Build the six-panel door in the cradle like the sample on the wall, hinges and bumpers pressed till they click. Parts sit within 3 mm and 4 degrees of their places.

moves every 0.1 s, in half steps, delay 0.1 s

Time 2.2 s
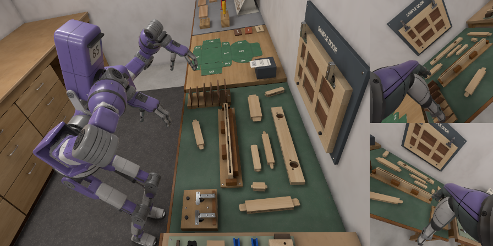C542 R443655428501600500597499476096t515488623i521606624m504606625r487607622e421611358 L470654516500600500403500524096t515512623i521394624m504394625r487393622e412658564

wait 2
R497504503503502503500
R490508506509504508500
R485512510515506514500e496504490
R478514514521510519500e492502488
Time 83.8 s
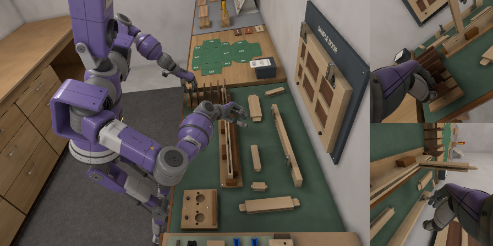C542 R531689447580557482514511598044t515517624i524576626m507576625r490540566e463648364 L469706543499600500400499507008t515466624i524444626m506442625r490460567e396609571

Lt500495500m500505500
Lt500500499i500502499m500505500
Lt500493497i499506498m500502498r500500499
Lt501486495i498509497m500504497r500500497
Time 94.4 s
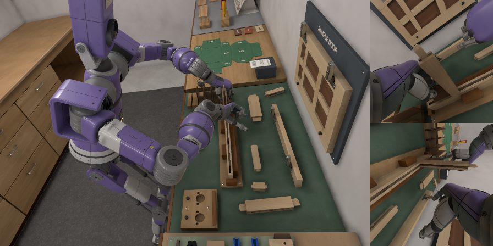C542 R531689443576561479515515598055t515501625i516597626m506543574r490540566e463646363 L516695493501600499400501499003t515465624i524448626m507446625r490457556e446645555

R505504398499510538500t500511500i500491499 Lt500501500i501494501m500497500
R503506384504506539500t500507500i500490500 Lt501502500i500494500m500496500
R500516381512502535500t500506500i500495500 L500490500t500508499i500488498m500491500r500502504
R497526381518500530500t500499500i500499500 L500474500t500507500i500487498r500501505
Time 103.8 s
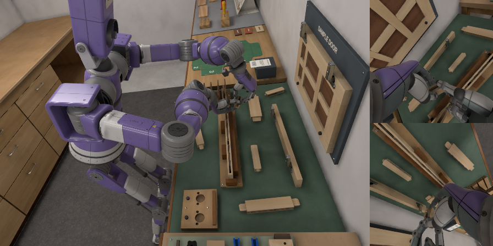C542 R523673455595522522472592529021t516522624i515569625m506545563r490542557e472628369 L529669459465592520412461527015t515468624i525439626m506439625r490458556e481632515

R447490490503504503500m500498508r500498506
R438490493508508506500t499500500m500500506r500499505 L498498501
R442500503517518514500m500500504 L498492507498500494500
R448508513527530522500r500500502 L497482515494498490500e491492532
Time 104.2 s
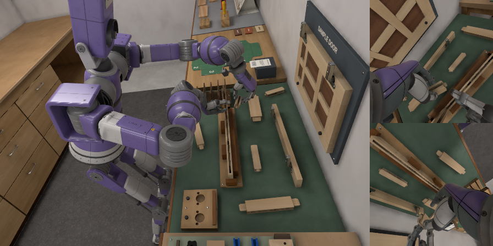C542 R511671453595525519470589534025t515519624i515574625m506543572r490540564e471629366 L529669459466592520412461527015t515468624i525439626m506439625r490457556e481632515

R450514522531536526500m500500501 L494470526491498484500
R453518525531536526500r500500501 L489458536487498479500
R453522528533536527500 L481452548484496472500
R455522528533536527500 L476448555483494468500
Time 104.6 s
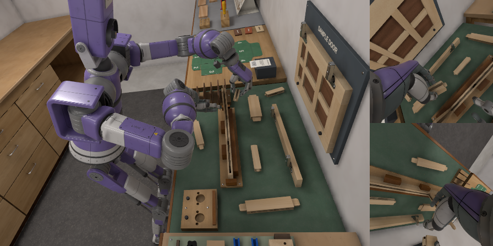C542 R501675457591541501467572561025t515519624i515574625m506543574r490540566e470637370 L527662466479597512407476528015t515468624i525439626m506439625r490457556e477631525

R460524530531536526500 L470450557483494465500
R461528531531536526500 L466456558483494465500
R461530531532536525500 L463464558481492466500
R461530531532536525500 L463472555481492466500
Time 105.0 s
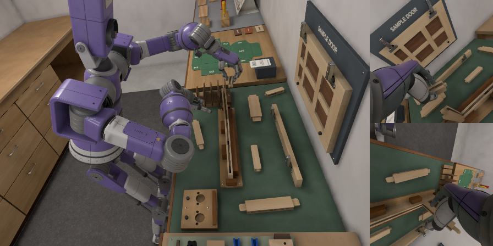C542 R491681463580559490475548584025t515519624i515574625m506543574r490540566e467649376 L522652478506600498403506524015t515468624i525439626m506439625r490457556e464631545

R462532533532536525500 L463484555481492466500
R462532533532536525500 L464498553481492466500
R464534531532536525500e466552519 L467514550480492467500
R466534532531536526500 L471526543478492469500
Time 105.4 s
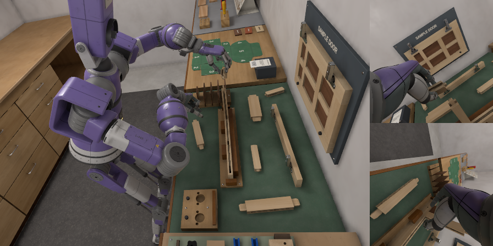C542 R481690471560579487497519598025t515519624i515574625m506543574r490540566e459664382 L514650490535592484408537514015t515468624i525439626m506439625r490457556e436627566

R470530526528532523500 L484536530482494476500i497514494r500499500
R474526522525530520500 L496544517487498485500
R482520516519522516500 L507538508492498494500
R486512512513514509500 L511526504
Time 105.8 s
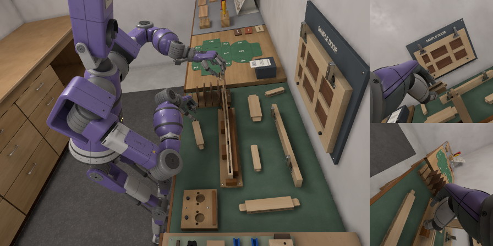C542 R475696476544589491517501599025t515519624i515574625m506543574r490540566e450673385 L513657494547585476413550507015t515468624i524439625m506439625r490457556e425622569

R492506507507506505500 L508512501500500500500
L503504500
R499500498500500500500
hold
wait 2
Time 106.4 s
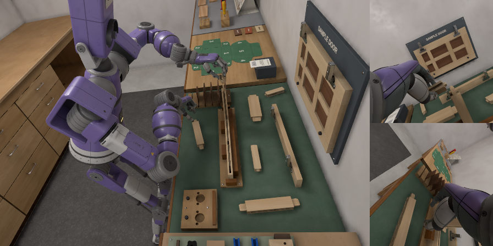C542 R474697477542590493520499598025t515519624i515574625m506543574r490540566e449675385 L514659495547585476413550507015t515468624i524439625m505439625r490457556e426624569

L500498500504498502500
L499498496512496505500
L498500494515496505500
L500506497
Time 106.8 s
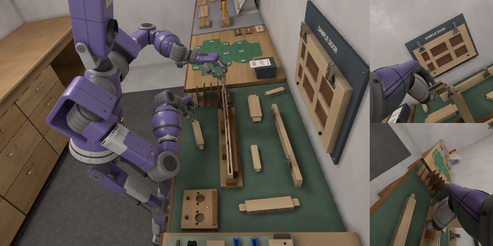C542 R474697477542590493520499598025t515519624i515574625m506543574r490540566e449675385 L513659494545587482412547508015t515468624i524439625m505439625r490457556e427625568

L500510500
L498512501
L500512500
L500512500
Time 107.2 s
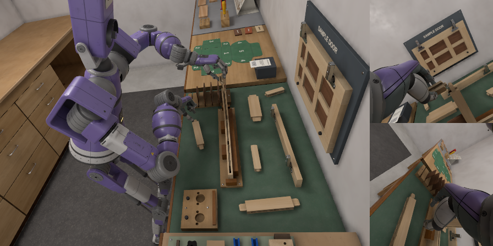C542 R474697477542590493520499598025t515519624i515574625m506543574r490540566e449675385 L513661494545588484412546509015t515468624i524439625m505439625r490457556e429627568

L500512500
L500512500
L500510500
L500510500
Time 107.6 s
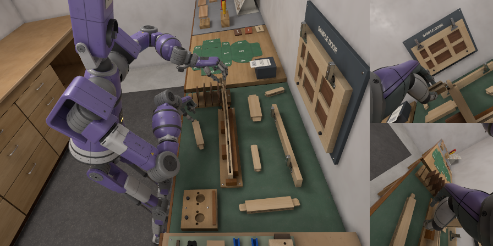C542 R474697477542590493520499598025t515519624i515574625m506543574r490540566e449675385 L513664494545588484412546508015t515468624i524439625m505439625r490457556e429628568

L500512500
L500512500
L500510500
L499508498
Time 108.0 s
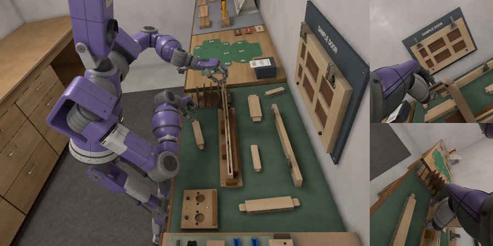C542 R474697477542590493520499598025t515519624i515574625m506543574r490540566e449675385 L513666494545588484412546509015t515468624i524439625m505439625r490457556e428629567

L500506500501500507500
L506502500503500521500e520494496
L508498501503500531500
L508498501502500536500
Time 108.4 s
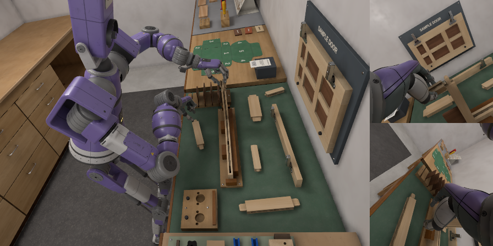C542 R474697477542590493520499598025t515519624i515574625m506543574r490540566e449675385 L514667494536592485408537509015t515468624i524439625m505439625r490457556e430629567

L507500499502500536500
L509502498503500534500
L510504499503500534500
L510506499503500534500
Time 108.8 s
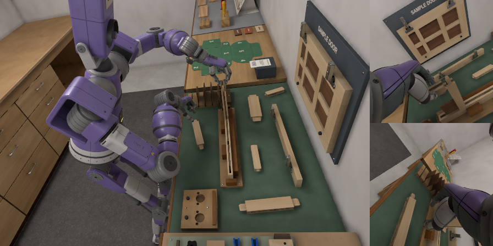C542 R474697477542590493520499598025t515519624i515574625m506543574r490540566e449675385 L515668494507599487401508509015t515468624i524439625m505439625r490457556e441631563

L507506499502500527500
hold
R500500500
hold
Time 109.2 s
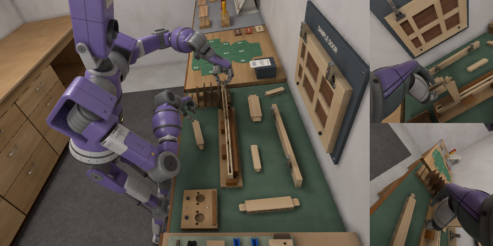C542 R474697477542590493520499598025t515519624i515574625m506543574r490540566e449675385 L515669494495599488401496509015t515468624i524439625m505439625r490457556e445632560

L500500500500500500500
hold
Lt504476491m500511495
L500506500
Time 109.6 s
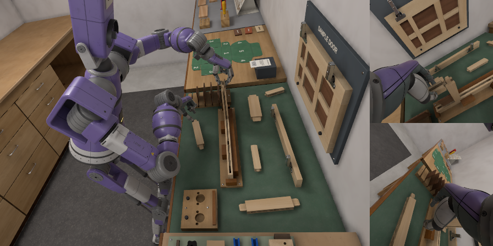C542 R474697477542590493520499598025t515519624i515574625m506543574r490540566e449675385 L515669494495599488401496509015t515468624i524439625m506439625r490457556e445632560

L500518500503500500500
L502534499
L500548497
L500554500
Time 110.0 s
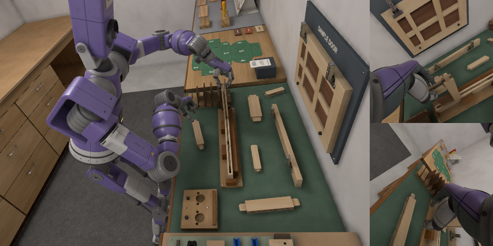C542 R474697477542590493520499598025t515519624i515574625m506543574r490540566e449675385 L515675494494599489401495509015t516468624i524439625m506439625r490457556e445635559

L500552500
L500542500
L500530500
L500516500
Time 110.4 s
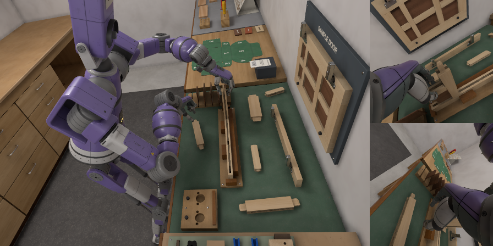C542 R474697477542590493520499598025t515519624i515574625m506543574r490540566e449675385 L515684494494599489401495509015t516468624i524439625m506439625r490457556e444637559

hold
hold
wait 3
L500500500503500500500
L498502501506500500500
